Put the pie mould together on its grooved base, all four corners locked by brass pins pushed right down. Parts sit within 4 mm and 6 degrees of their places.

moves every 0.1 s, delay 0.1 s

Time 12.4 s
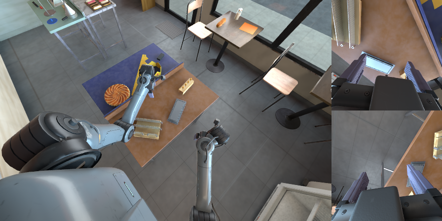C565 R562685286498600507403497522094e540644201 L480688376504600503509496600094e450647290

hold
B502499503
B509497512
B518493525
B527490538
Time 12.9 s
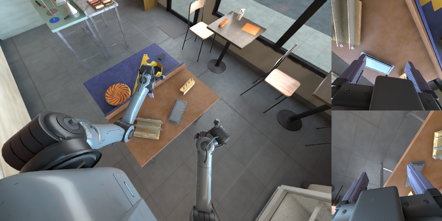C565 R563685288498600507402496520094e542644203 L479688377504600503507496600094e451647290

B535488548
B542486557
B547484564
B551483570
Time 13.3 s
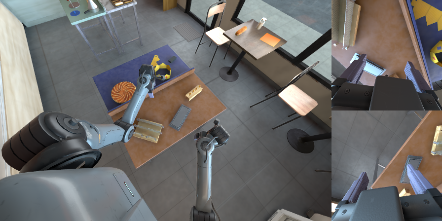C566 R557683285498600507402497517094e539643199 L471687371504600504504496600094e445645283

B554482574
B555482575
B555483574
B552483571
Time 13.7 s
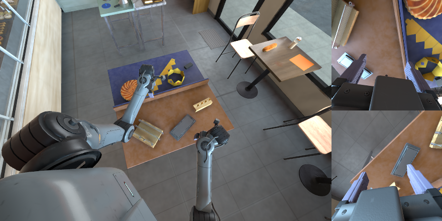C566 R561682292498600507402497517094e543641206 L474686378504600504504496600094e449644289

B548484566
B543486560
B537488551
B530490541
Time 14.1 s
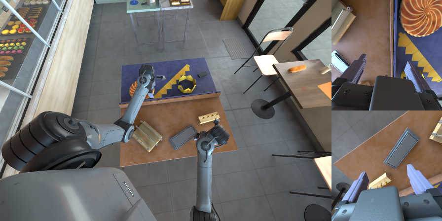C566 R558686289498600507402497519094e538645204 L473689377504600504506496600094e446648289

B521492529
B512495517
B505497508
B503494509
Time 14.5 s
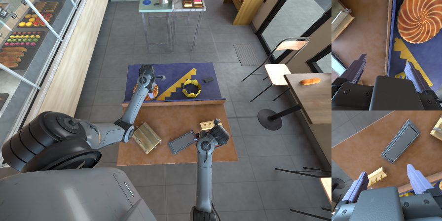C566 R556686286498600507403497522094e534646201 L474690376504600503509496600094e444648289

B507486519
B514477532
B520469545
B524463555
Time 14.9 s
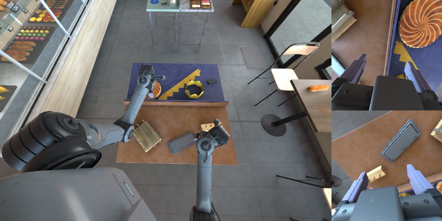C566 R559685286498600507402497519094e540644200 L474688373504600503505496600094e447647285

B528458563
B531453569
B533450573
B534450575
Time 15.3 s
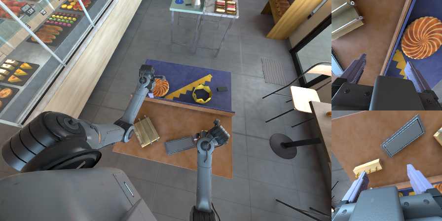C567 R559685285498600507401497516094e542644199 L471688369504600504502496600094e447647281

B533451575
B532452572
B530455567
B527459560
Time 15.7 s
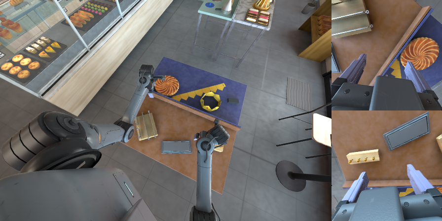C566 R559684284498600507402497518094e540644199 L473688371504600503505496600094e447646284

B522465552
B518472542
B513480530
B507488517
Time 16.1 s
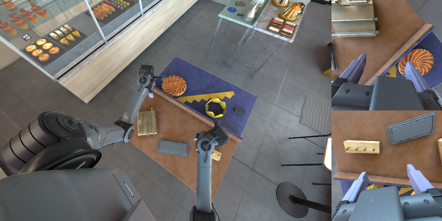C566 R558687285498600507402497521094e537646200 L475690374504600503507496600094e446649287

hold
hold
hold
hold
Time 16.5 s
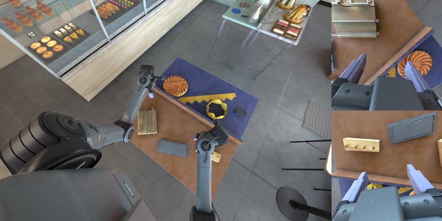C566 R561687282498600507403496522094e539646198 L479690373504600503509496600094e449648286

hold
hold
R505504498501493498460 L499508492503508501460
R510510495502484495460 L499516484506517502460
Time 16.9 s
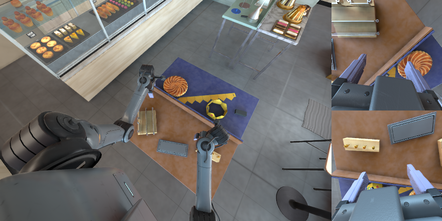C566 R562687283499600508402498518094e539646197 L479691372504600505514494599094e449649284

R514515491502476493460 L498524475508523504460
R517517492502471491460 L498527473510528505500
R519518492502469490460 L497529472511529506500
R520520491501468490472 L497529472511529507460
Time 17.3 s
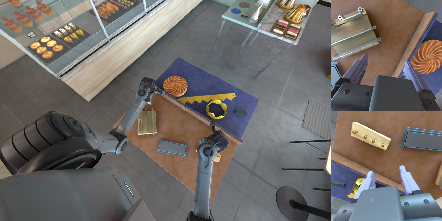C566 R569694279507599512403510477050e535649191 L478703360501598519552484584073e438652269

R520520491500468489500 L498528472510529509460
R519519491499469488500 L498528473510529510468
R520518491499469488500 L498528472509528510500
R520519490498469488500 L498528471509528511500
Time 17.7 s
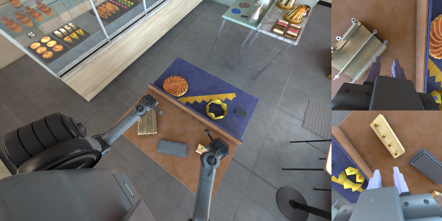C566 R578703275517597517429524434032e533651183 L477715348497594534585484551026e415649266

R520518491497469488500 L499527472509527512500
R519518492497469487500 L498526474508525513500e472478545
R520518491496470487500 L499520480506519510500e488484537
R520519490495471487500e522497480 L498514486504512507500e497491523
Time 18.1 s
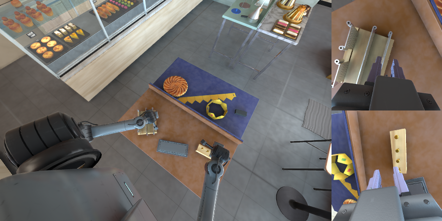C566 R587711271527594522472530409032e537651175 L476726337495588546599497515026e402640283

R520518491494471486500e527496481 L500507492501506504500e500497510
R520518491493471485500e528494483 L500502497500502501500
R519518492493471486500e529492485
R519518491492472486500e530489487 L500500500
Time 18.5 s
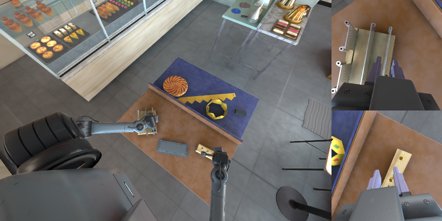C566 R595719267536589527521520404032e550648168 L476728335495588548600500510026e402639286

R519517490492474486500e527489491
R516515492492477487500
R511511494494483490500
R507507497497490494500
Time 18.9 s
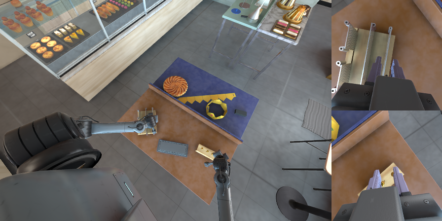C566 R602726264543585531555502416032e560644165 L476728335495588548600500510026e402639286

R503503499498495498500
R501500500
hold
hold
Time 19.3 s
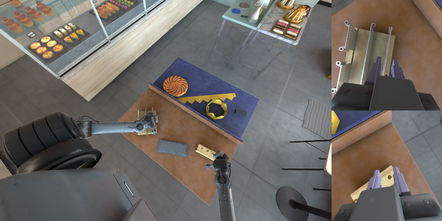C566 R603727263543585531559500419032e561644165 L476728335495588548600500510026e402639286

hold
hold
L500510500
L500519499
L501520499
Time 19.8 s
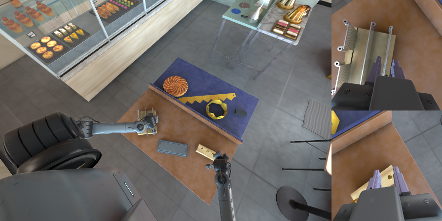C566 R603727263543585531559500419032e561644165 L476732335495588548600500510026e404640285

L500517500500500500474
L500510500
L500504500
hold
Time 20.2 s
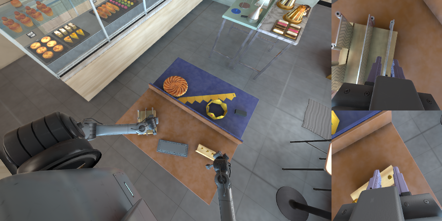C566 R603727263543585531558500419032e561644165 L476737335495588548600500510024e407642284

hold
hold
L500497500
L500485500
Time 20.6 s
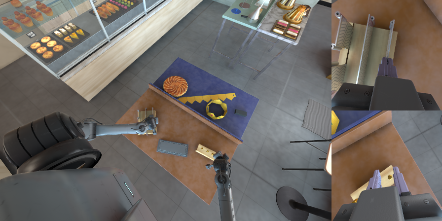C566 R603727263543585531558500419032e561644165 L476737335495588548600500510002e406642284

L501470499500501500500
L504458495500505500500
L508455488500510500500
L516463479500518500500e483482517
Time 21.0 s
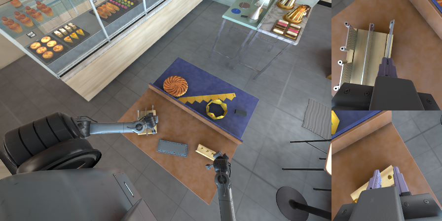C566 R603727263543585531559500419032e561644165 L478720332499588548600500502002e398637287

L522475470499526500500e488484520
L525487467499529500500e494488517
L525496465499529500500
L525499465500529500500
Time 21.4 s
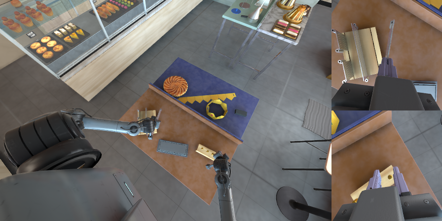C566 R603727263543585531558500419032e561644165 L489713318518588543592500461002e395631295

L524500465500529500500
L524500465499530500500
L524500464499530501500
L523500464499529500500
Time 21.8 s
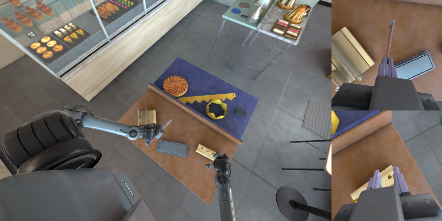C566 R603727263543585531558500419032e561644165 L499713303534589531566501425002e397630298

L523500463499529500500
L523500463499529501500
L523501464500529501500e517506506
L522505464500529500500e520508506
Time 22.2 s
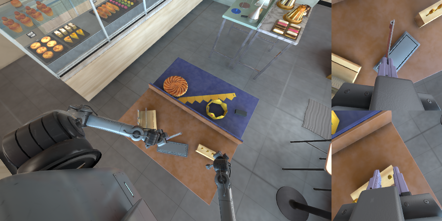C566 R603727263543585531558500419032e561644165 L509713286543589513527501404002e403633300

L520511464499528500500
L518524467499525501500
L515535473500521501500
L509535484500513500500
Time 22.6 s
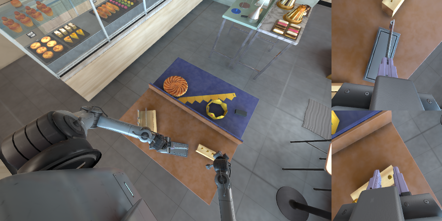C566 R603727263543585531558500419032e561644165 L517721274544589496492500400002e411637300

L503528494500506500500
L500516499
hold
hold
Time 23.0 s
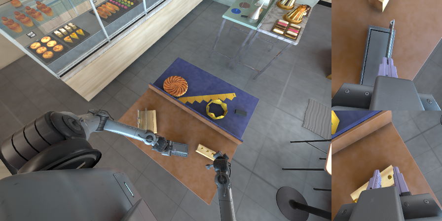C566 R603727263543585531558500419032e561644165 L519731271544590493483500401002e417641297

hold
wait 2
L499503497
L499507494
L499507495
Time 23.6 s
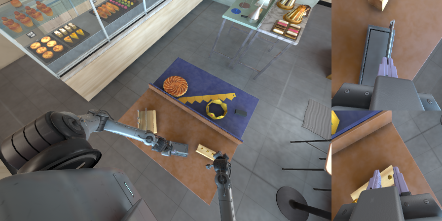C566 R603727263543585531558500419032e561644165 L518733269544590493483500401002e418641296

L500505499
L500506500500500499500
L499507500499500498500
L498510501499500498500
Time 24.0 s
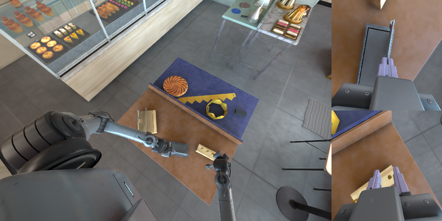C566 R603727263543585531558500419032e561644165 L518736269545589492483500401002e418642295

L498511501500500498500
L499507500
L500501500500500499500
hold
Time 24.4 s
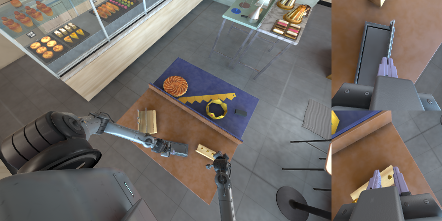C566 R603727263543585531558500419032e561644165 L518739269547588492483500401002e418642294

hold
L500500500500500500516
hold
hold
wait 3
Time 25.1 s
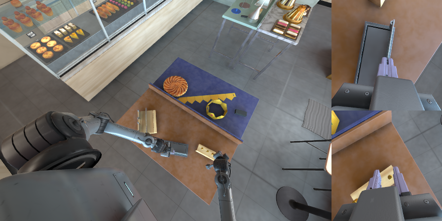C566 R603727263543585531558500419032e561644165 L518739269547588492483500401016e418642294

L500498501
L498484503501501501500
L494470508504503502508
L483473522510509504500
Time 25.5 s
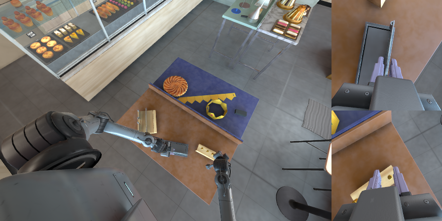C566 R603727263543585531558500419032e561644165 L517736270547588492482500402018e417641296

L473484535515515507500
L468493542518518509500e491477529
L467499542518519510500
L467501543517519510500
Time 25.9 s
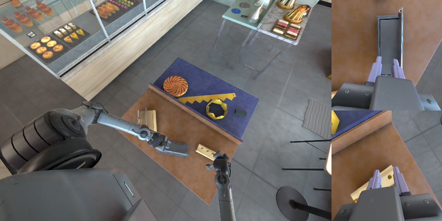C566 R603727263543585531558500419032e561644165 L505727285536593504459520411026e411630309

L467502543517519511500
L467501543516519513500
L467501542515519514500
L467500543515519514500
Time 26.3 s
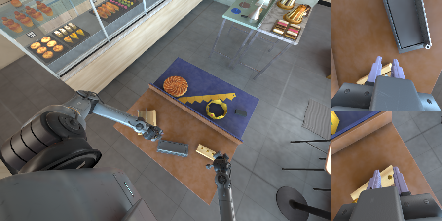C566 R603727263543585531559500419032e561644165 L492728302524596517434529431026e408624315

L466500543514519515500
L467500543513519516500
L467500543512519516500
L467500542511518517500
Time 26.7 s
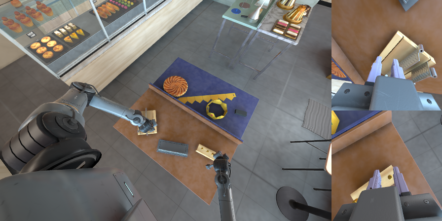C566 R603727263543585531559500419032e561644165 L475728323508593535409521464026e407615322

L468500540510517517500
L476499531508513514500
L483499522505509510500
L492500511503505505500
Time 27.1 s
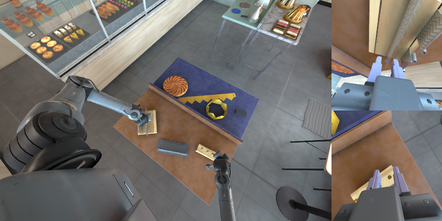C566 R603727263543585531558500419032e561644165 L463728339496589546401503487026e406611324

L497500504
hold
hold
L500509499
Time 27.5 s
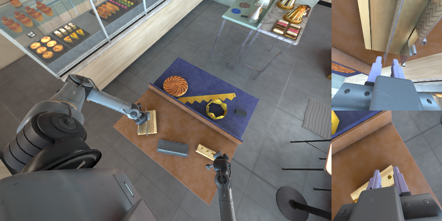C566 R603727263543585531558500419032e561644165 L461728341495588548400500490026e406611325

L500519499
L501521499
L500518500500500500474
L500510500
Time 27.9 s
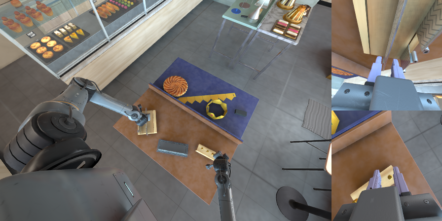C566 R603727263543585531558500419032e561644165 L462735340495588548401500490026e410616323

hold
hold
L500500500
hold
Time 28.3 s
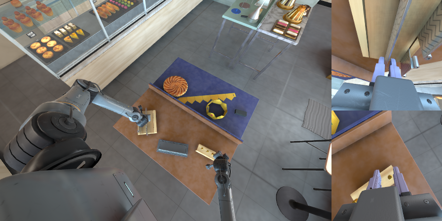C566 R603727263543585531558500419032e561644165 L461737340495588548401500490003e410617323

L500498500
L500485500e496489506
L501469500500501500500
L506458498500505500500
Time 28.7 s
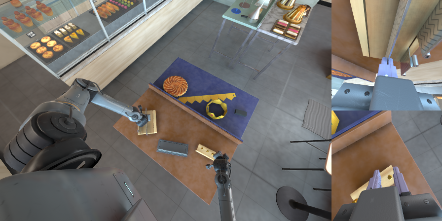C566 R603727263543585531558500419032e561644165 L462732340495588548400500490002e408612325

L513454491499510500500
L524463482499518500500
L534476475500525500500
L538488470500528500500
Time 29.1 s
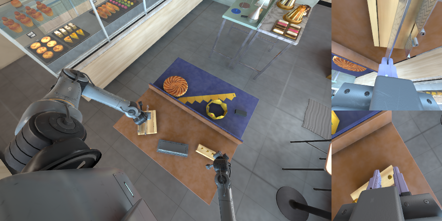C566 R603727263543585531558500419032e561644165 L469715335505588547401500512002e405604328

L539495468499530500500
L539499469499530500500
L538500469500530500500
L538500468500530500500
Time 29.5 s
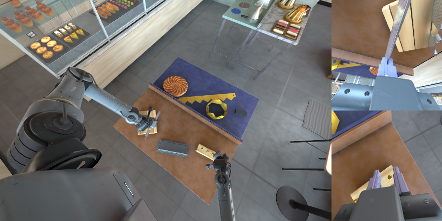C566 R603727263543585531558500419032e561644165 L487713321525588540416500554002e411607329

L537500468499530500500
L537500469499530500500
L537500468499529500500e525507504
L536499467500529501500
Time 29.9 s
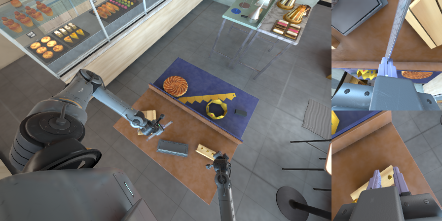C566 R603727263543585531558500419032e561644165 L503713307540589524448500586002e420611331

L536500468500530501500
L535504468499530501500
L534511468499529501500
L529524472500525500500
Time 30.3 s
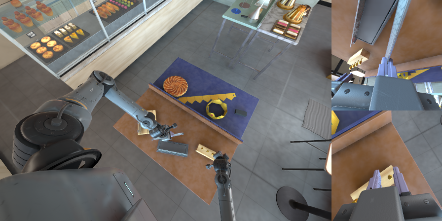C566 R603727263543585531558500419032e561644165 L517714294545589506486500599002e430613331

L523536478500519500500
L513536486500511500500
L505529494500505500500
L500516500
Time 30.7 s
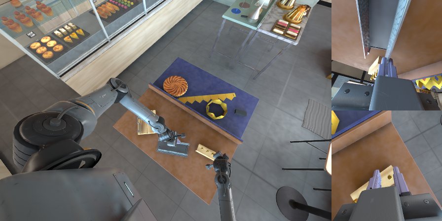C566 R603727263543585531558500419032e561644165 L528729284545589493516500599002e446622325

L499505501
hold
hold
L500503504
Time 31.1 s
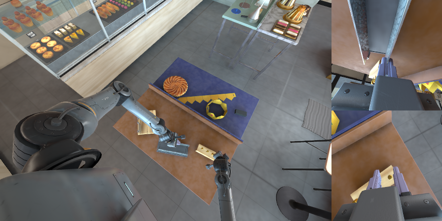C566 R603727263543585531558500419032e561644165 L528732284545589492517500599002e446623325

L501507507
L501507505
L500505501
L499505499
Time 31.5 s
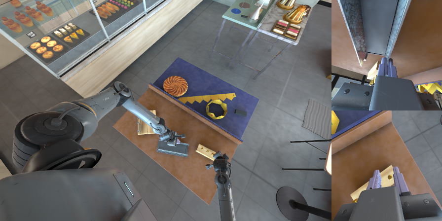C566 R603727263543585531558500419032e561644165 L528734286545589492517500599002e447624324

L499507500500500499500
L498509501500500498500
L498510501499500498500
hold
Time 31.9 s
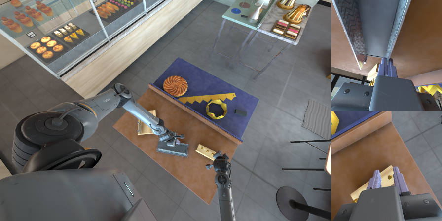C566 R603727263543585531558500419032e561644165 L527738286546588492517500599002e446626322

L500502500500500499500
hold
hold
hold
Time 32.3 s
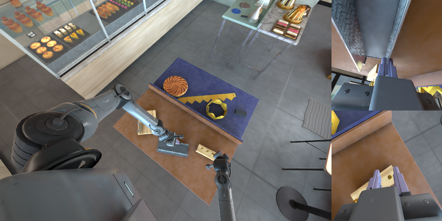C566 R603727263543585531558500419032e561644165 L527739286548588492517500599002e446626322

hold
hold
L500501500500500500516
hold
